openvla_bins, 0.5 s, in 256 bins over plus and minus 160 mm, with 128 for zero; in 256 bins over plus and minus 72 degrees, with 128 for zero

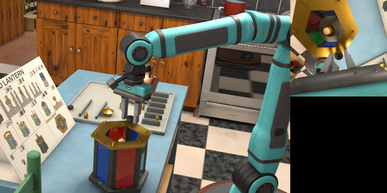R -47 66 1203, -9 91 40, -84 -28 46, 34. Camera 731, 8 -91 -39

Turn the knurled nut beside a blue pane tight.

128 128 128 137 32 86 79
